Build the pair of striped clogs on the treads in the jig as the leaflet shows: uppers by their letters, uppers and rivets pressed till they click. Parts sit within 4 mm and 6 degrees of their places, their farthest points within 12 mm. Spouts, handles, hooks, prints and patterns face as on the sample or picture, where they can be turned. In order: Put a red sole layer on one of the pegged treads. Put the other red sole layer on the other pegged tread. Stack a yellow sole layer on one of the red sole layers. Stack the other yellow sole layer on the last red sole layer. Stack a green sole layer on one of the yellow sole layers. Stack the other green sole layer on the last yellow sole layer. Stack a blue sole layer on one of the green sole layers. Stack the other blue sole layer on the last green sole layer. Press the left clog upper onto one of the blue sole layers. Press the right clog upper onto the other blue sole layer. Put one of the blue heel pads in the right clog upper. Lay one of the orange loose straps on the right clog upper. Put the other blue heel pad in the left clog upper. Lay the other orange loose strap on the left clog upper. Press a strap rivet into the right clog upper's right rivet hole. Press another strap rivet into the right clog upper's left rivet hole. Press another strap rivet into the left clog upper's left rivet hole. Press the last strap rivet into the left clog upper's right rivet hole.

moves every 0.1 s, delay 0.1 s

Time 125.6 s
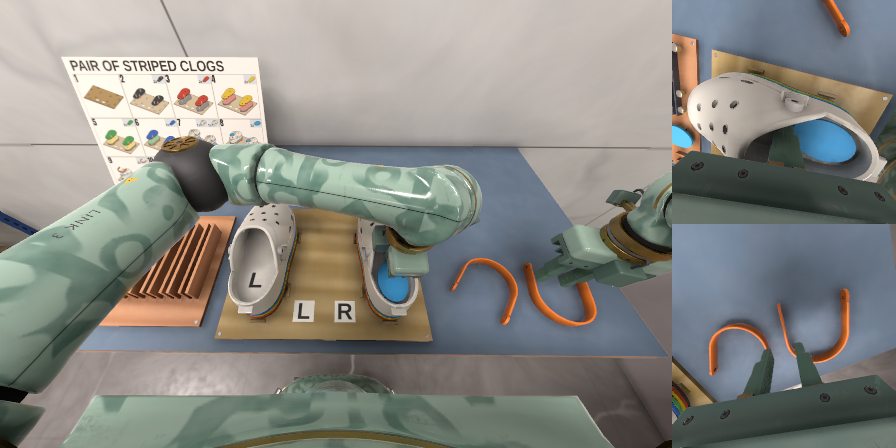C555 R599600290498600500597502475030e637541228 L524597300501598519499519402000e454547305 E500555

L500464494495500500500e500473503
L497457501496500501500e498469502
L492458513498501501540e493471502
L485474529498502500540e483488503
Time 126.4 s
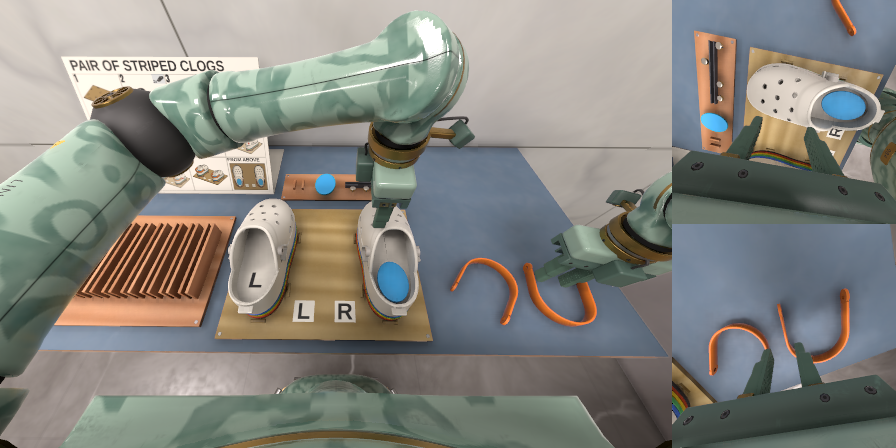C555 R599600289498600500597502475030e637541228 L514577318501600508494508401084e443539307 E500555

L475505546497503500500e489513499
L475506547497503500500e494512499
L476506547498503501500e500509499
L477505546499503501500e506506499
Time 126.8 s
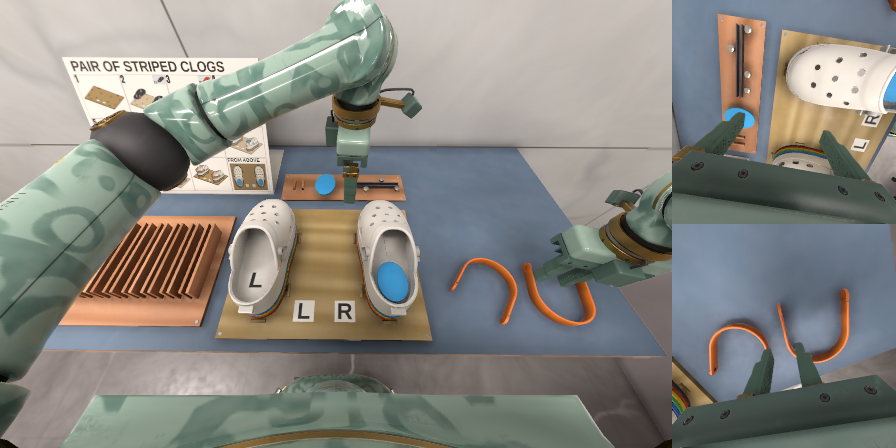C555 R599600290499600500597502475030e637541228 L505579337501600504490504401104e440543308 E500555

L477506546499502500500e511504499
L478514542498502500500
L481525535499502501500
L489537522500501501500
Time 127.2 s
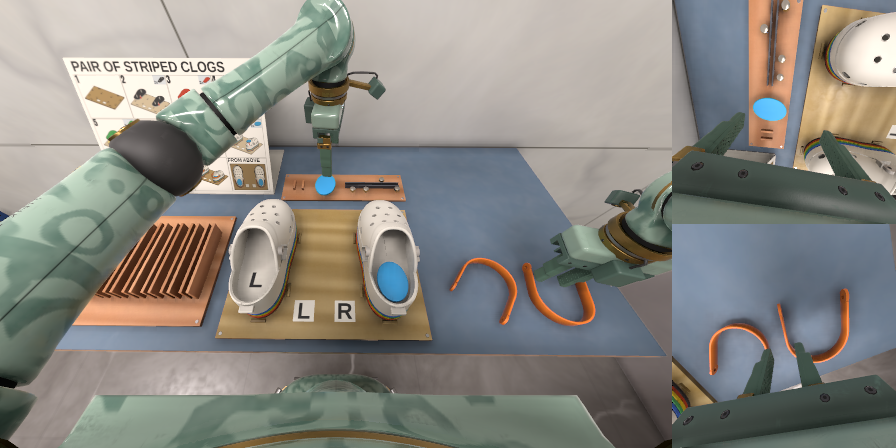C555 R599600290499600500597502475030e637541228 L493585358501600499485499401104e447546307 E500555

L496543509
L499535502
L500522500
L500511500
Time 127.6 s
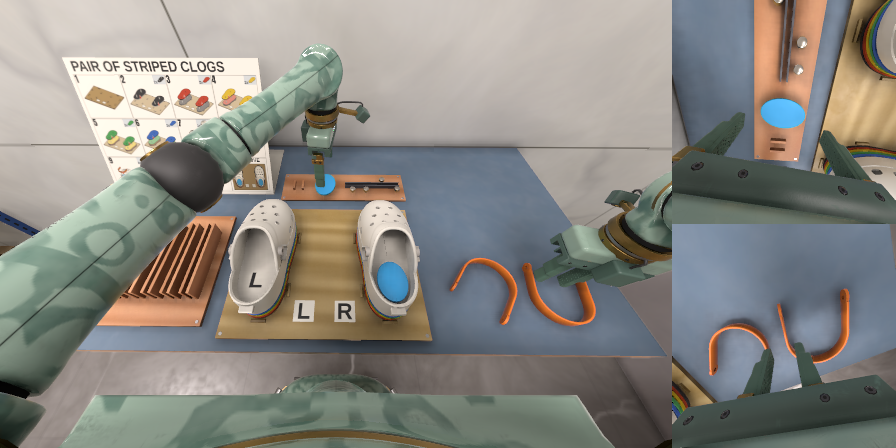C555 R599600290499600500597502475030e637541228 L491601362500600498485498401104e449553305 E500555

hold
hold
hold
R501508500501500500500
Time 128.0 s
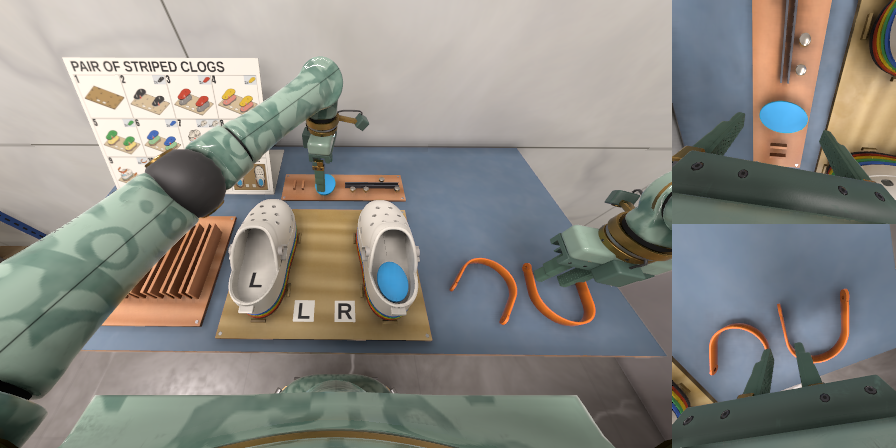C555 R599600290498600500597502475030e637541228 L491603363500600499485499401104e449554305 E500555

R503516501
R503521501501501500500
R502523501
R501519500
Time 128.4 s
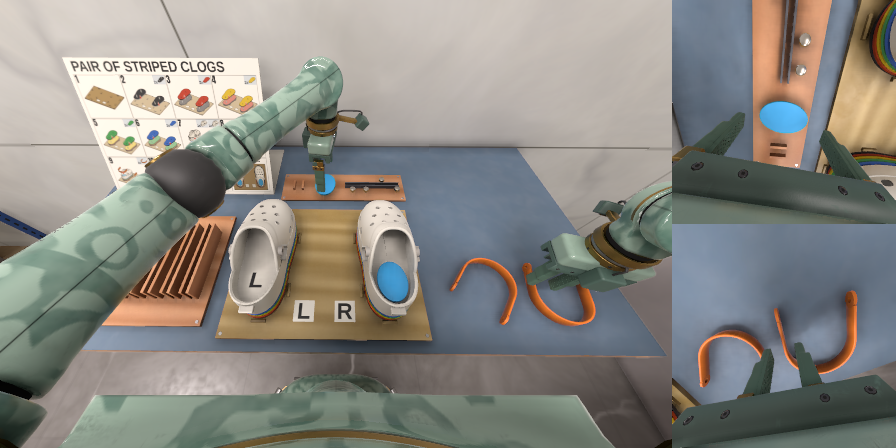C555 R600608290498600501597502474030e637541228 L491603362500600499485499401104e449554305 E500555

R500515500 L500500499500500500488
R500508500 L500505499
R500502499500500500470 L500510499500499500500
L501515499500498499500
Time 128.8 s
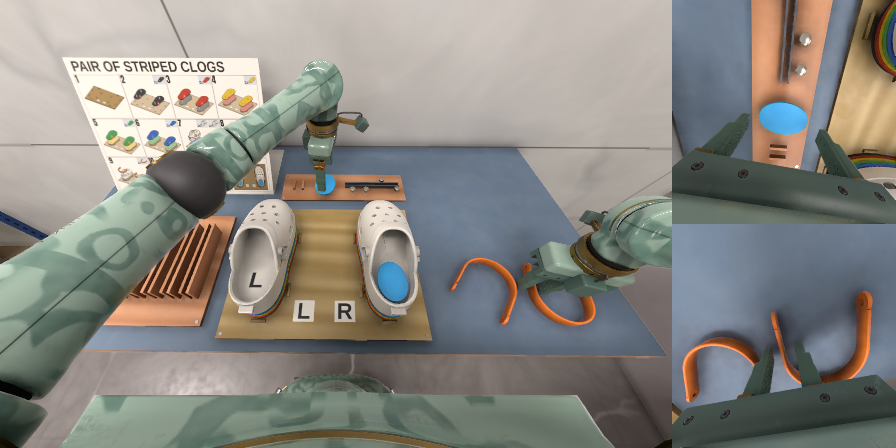C555 R601613290499600502597502474027e637540230 L491604362500600499485499401092e449554305 E500555

L501519500501497499500
R499499500 L500516500
L499511499
hold
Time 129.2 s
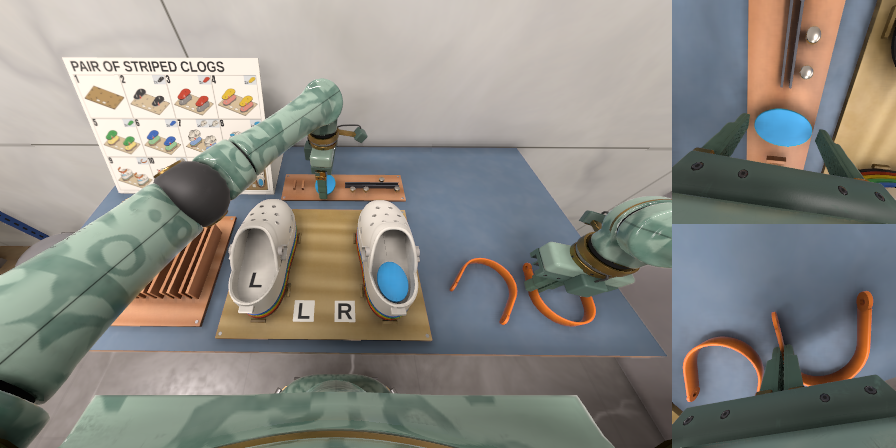C555 R600613290498600501597502474003e637540230 L492612362501600500488500401092e449558304 E500555

R500498500 L500501500500500500486
R500491500
R498483500
R484475503500499500500
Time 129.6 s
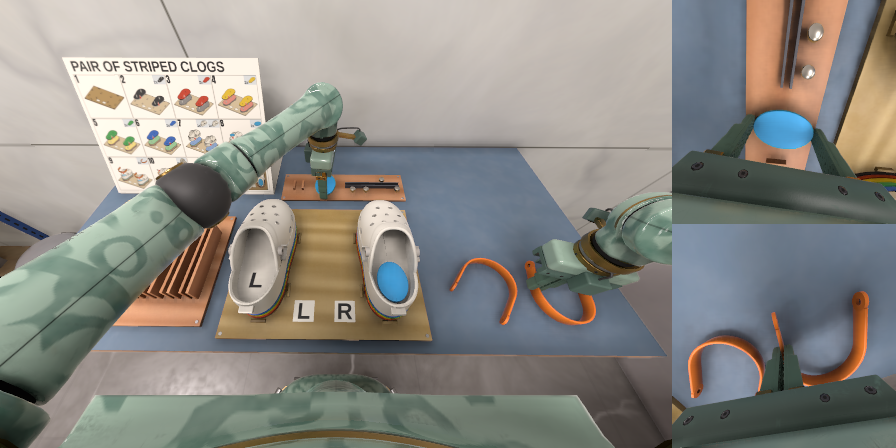C555 R600609291498600502597502474003e637540229 L492613362501600499488500401079e449558304 E500555

R469470507500497500500
R459471510499496500500
R454474511499496500500 L500498500
R452475510499496500500e489481549 L500492499
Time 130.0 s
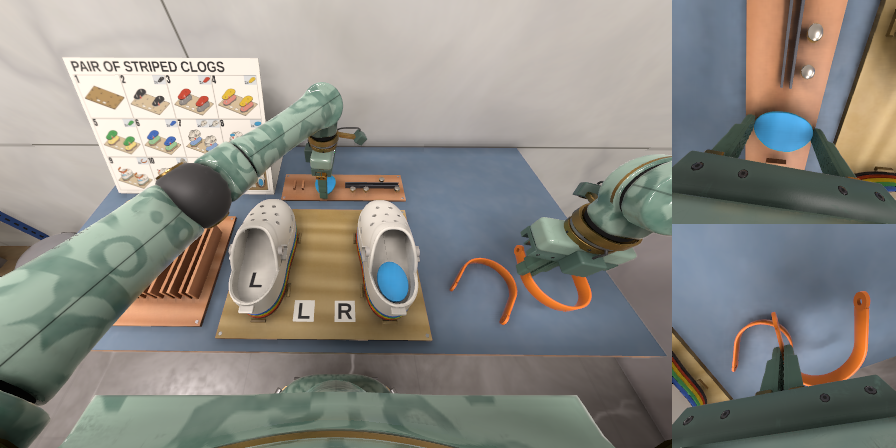C555 R586598294499600501598501479003e637535240 L492612362501600500488500401079e449558304 E500555

R451475508500496501500e483480550 L500483499
R450475505500496501500e480474548 L499469499
R450474503500496501500 L498459496
R450474500500496501500 L493458485499499500500
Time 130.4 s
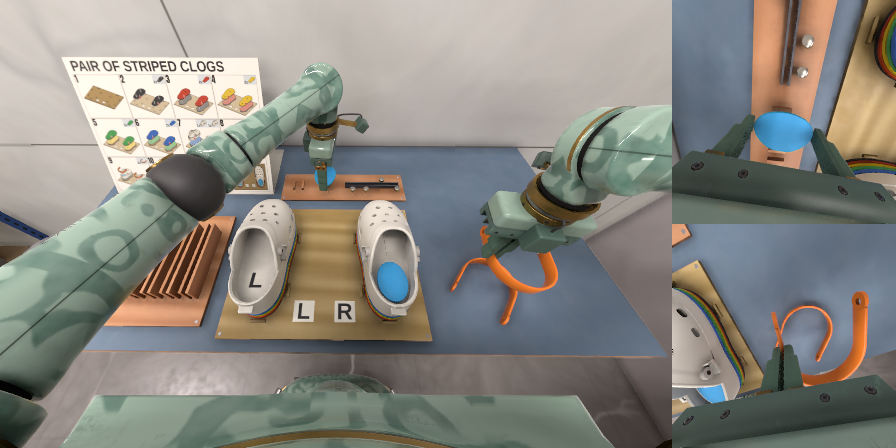C555 R565587297499600501599501485003e630524261 L492602362501600500488500401079e448555305 E500555

R450474497499496500500 L489463472
R449474494499496500500 L484473461499498500500
R449475492500496501500 L481482455
R451475489500496501500 L480487452498498500500
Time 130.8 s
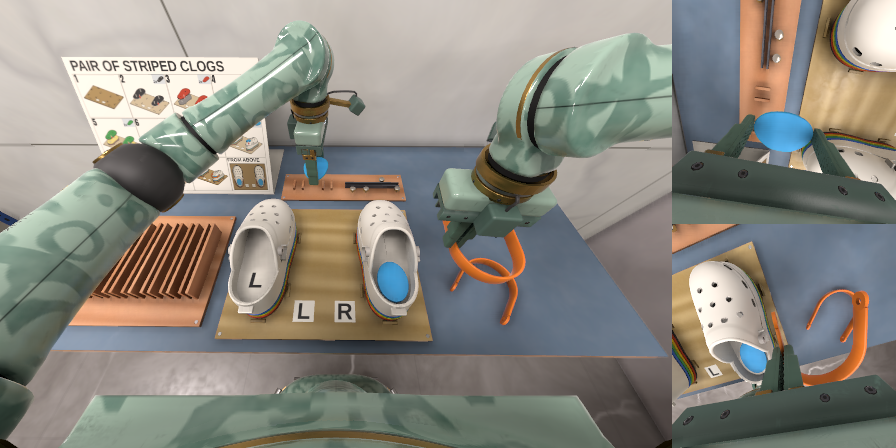C555 R543575296500600500600500491003e615511279 L486588349501600500490500400079e434552306 E500555

R452475487500496501500 L481488451497498501500
R452476485500496501500 L480487451497498501500
R454480484500497501500 L480487452497498500500
R462497487499497501500 L481487451497498500500
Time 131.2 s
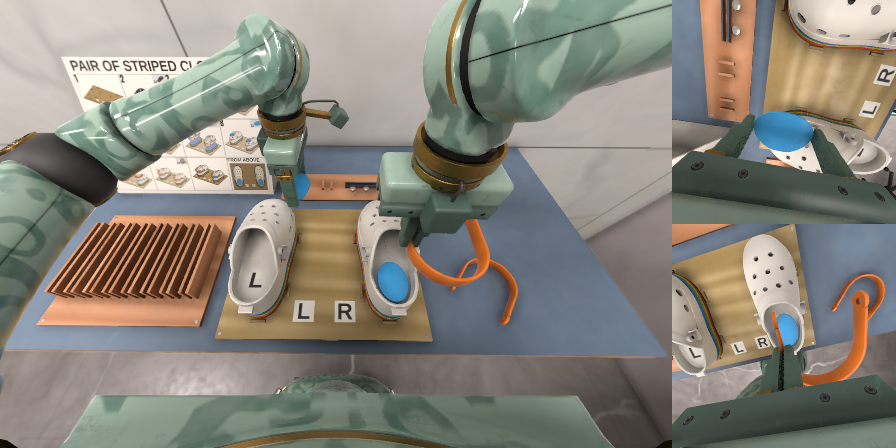C555 R520564289500600501600500497003e590495289 L477581326501600499493499400079e411545302 E500555

R473515490499498501500 L481487451498498500500
R487527495 L481487452498498500500e474484488
R496530499 L481487453497498500500e476485487
R500527500 L482489453e478486487
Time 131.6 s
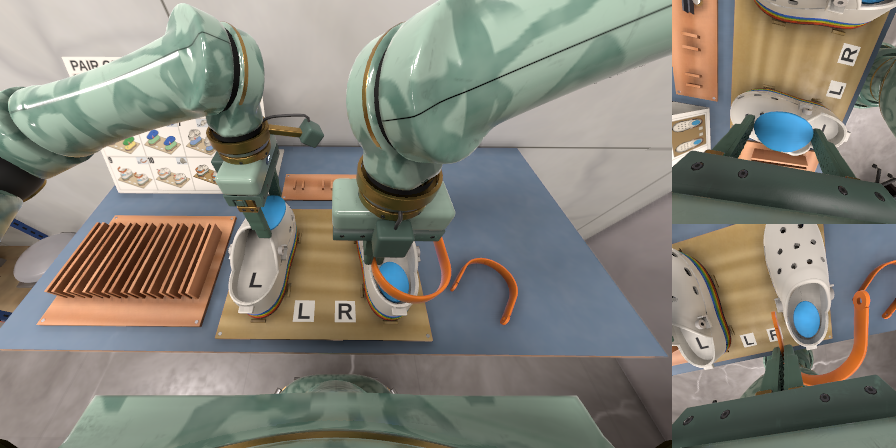C555 R512572287500600500600500499003e582497294 L469576307501600498496498400079e401539299 E500555

R500520499 L483495455498498501500e481490488
R500510499 L487509466
L492523479498499500500
L496530490
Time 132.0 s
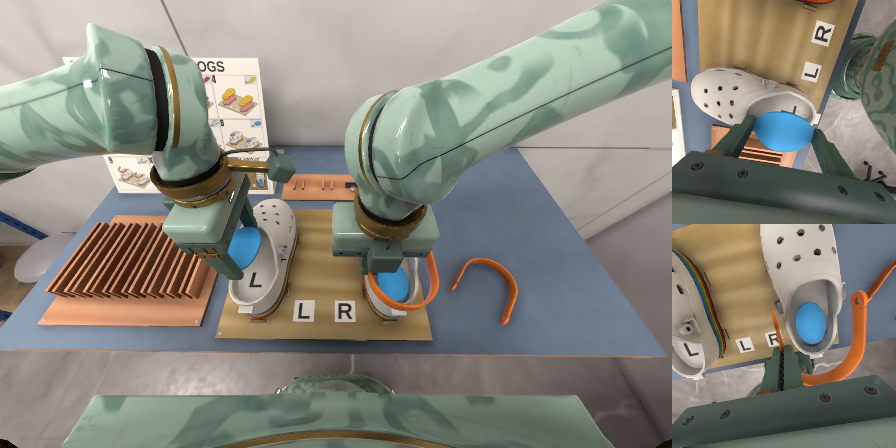C555 R512580287499600500600501499003e580502298 L462579290500600496498496400079e392539293 E500555

R500500500 L499531496
R500500500 L500525499
L500518500
L500509499
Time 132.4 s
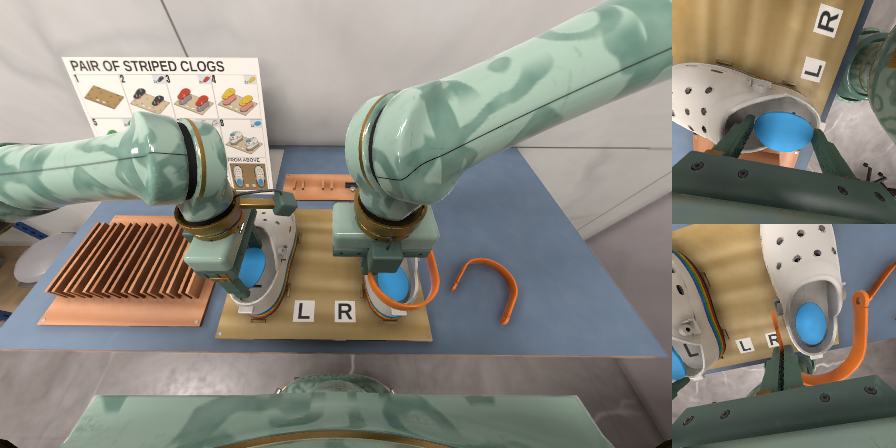C555 R512580287499600500600501499003e580502298 L462590289500600495498495400079e391547291 E500555

hold
hold
hold
L501501503500499500500
L501504505
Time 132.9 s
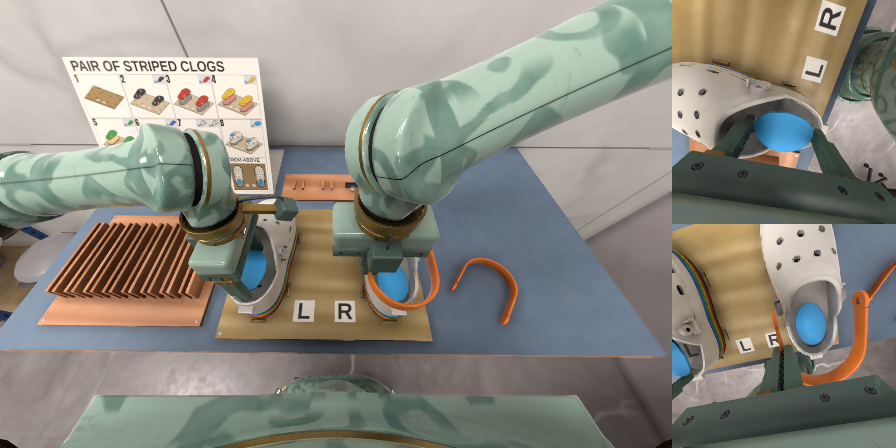C555 R512580287499600500600501499003e580502298 L462591290500600495498495400079e391549291 E500555

L501507503501499500500
L500508500e501510498
L500509499e500511497
L500509499e501509498
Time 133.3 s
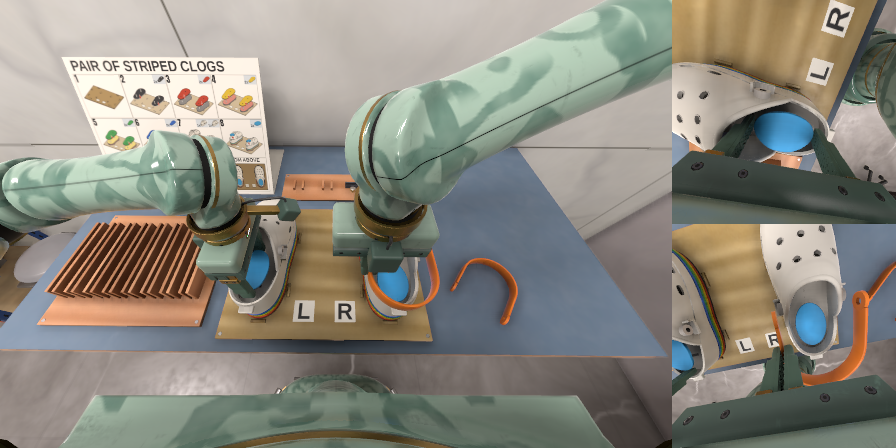C555 R512580287499600500600501499003e580502298 L462594291500600495500495400079e391551290 E500555

L500508499e501508498
L500507500500500500504
hold
hold
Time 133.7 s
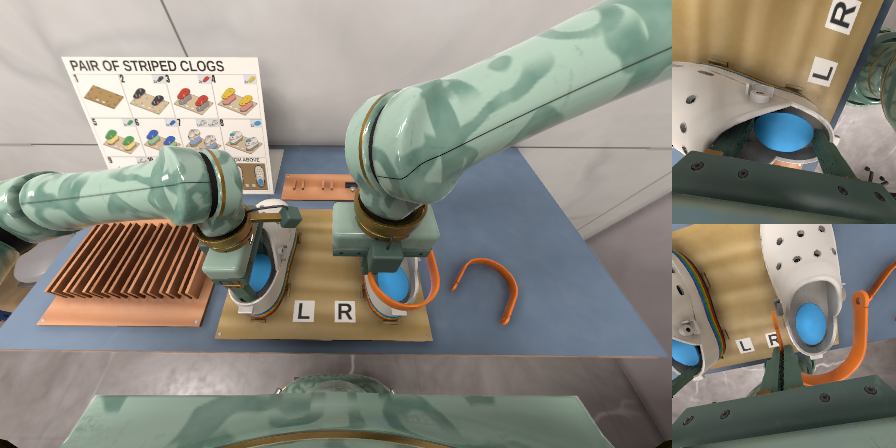C555 R512580287499600500600501499003e580502298 L462598291500600496500496400082e391555289 E500555

hold
hold
L500497500
L500494500
L500492499
